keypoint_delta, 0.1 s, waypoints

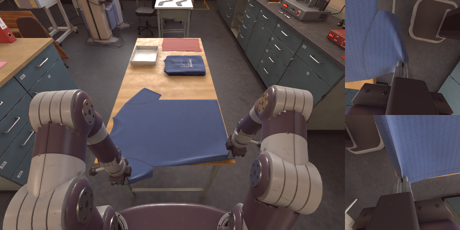R 292 725 380, 0 100 0, 0 0 100, 5. L -214 721 259, 0 100 1, -1 1 -100, 6. Base. Head 0 48. Camera 1568, 0 74 67, 100 0 0

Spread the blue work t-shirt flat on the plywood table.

R500500466500500494500500502 L500500466500500493500500503 B500500500 E501500
